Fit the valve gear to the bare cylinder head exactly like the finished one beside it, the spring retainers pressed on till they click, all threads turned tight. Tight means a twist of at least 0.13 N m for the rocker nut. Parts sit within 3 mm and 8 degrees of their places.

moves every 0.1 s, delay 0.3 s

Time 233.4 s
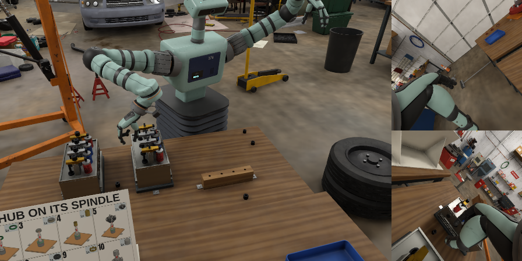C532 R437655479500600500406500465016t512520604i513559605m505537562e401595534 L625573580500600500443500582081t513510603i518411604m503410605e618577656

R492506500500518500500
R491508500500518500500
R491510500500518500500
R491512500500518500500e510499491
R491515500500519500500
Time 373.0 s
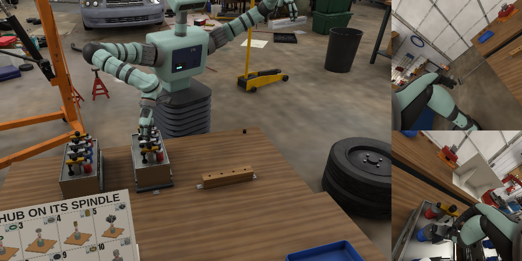C532 R452661495500600500471500404003t513528603i514551604m506537555e395595552 L602573613500600500443500582081t513510603i518411604m503410605e596577688

R497498501500513500500
R497498502500514500500
R497498502500514500500
R497498502500514500500
R497498503500513500500t510531483
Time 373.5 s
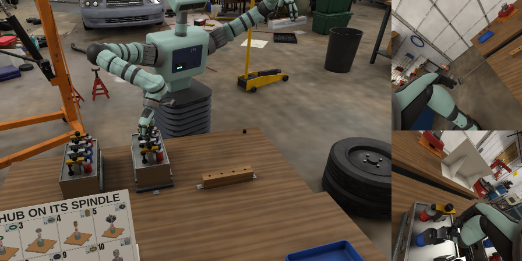C532 R452661495500600500449500414003t510528603i514551604m506538553e400594549 L603574613500600500443500582081t513510603i518411604m503410605e596577688

R497498503500508500500
hold
Rt513531483
hold
R497498503500501500500
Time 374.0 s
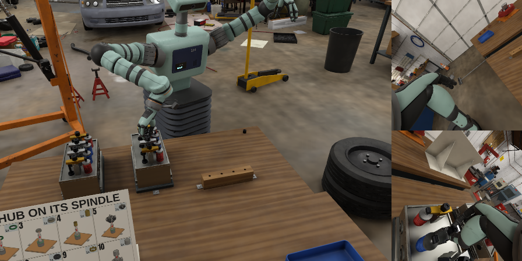C532 R452661495500600500432500427002t507529603i515550604m506538553e405594547 L603574612500600500443500582081t513510603i518411604m503410605e596577689

R496498503500502500500
hold
R496498504500503500500t514532483
hold
R496498504501502500500
hold
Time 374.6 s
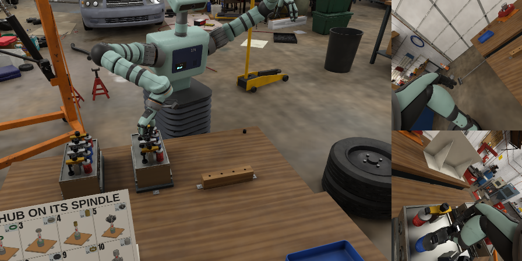C532 R452661495500600500431500428003t508529603i515551604m506538553e405594547 L603574612500600500443500582081t513510603i518411604m503410605e596577689

hold
Rt513531484i504474487
Rt513529485i503476488
Rt513527487i503478490
Rt512526488i503479491
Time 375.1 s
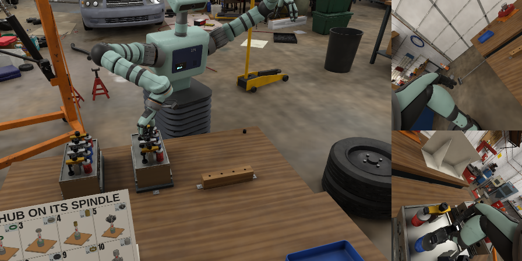C532 R451661495500600500429500429003t510528604i515551604m506538553e405594547 L603574612500600500443500582081t513510603i518411604m503410605e596577689

Rt511525488i504480491
Rt505523489i503484493
Rt503522490
hold
Rt503520491i502486494
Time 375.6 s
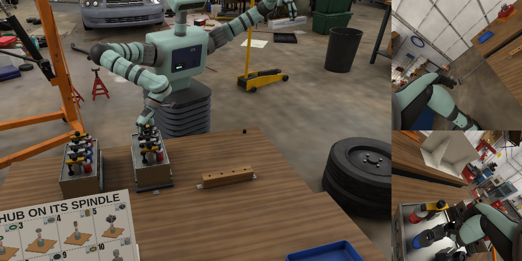C532 R450661497500600500429500430002t519529604i513549604m506538552e404594547 L602573613500600499443501582081t513510603i518411604m503410605e596577688

Rt503518493i502488495
Rt503516494i502489496
Rt502515494i501490496
Rt502514495i501491497
hold
Ri501491497
Rt502513495
hold
R500499500500500500500t501513495i501492497
hold
Rt501514496i502490497
